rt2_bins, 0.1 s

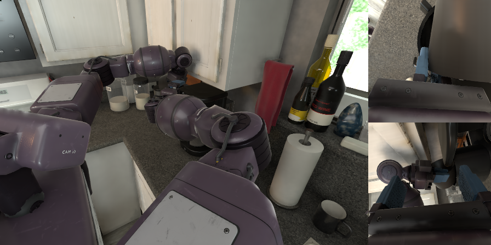R 537 343 403, 83 55 -3, -3 -2 -100, 94. L 594 502 364, -12 35 -93, 90 43 5, 10. Camera 174 -280 700, 45 73 -51, 85 -53 1

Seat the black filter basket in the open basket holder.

0 128 128 128 128 128 128 0 129 126 125 119 123 128 255
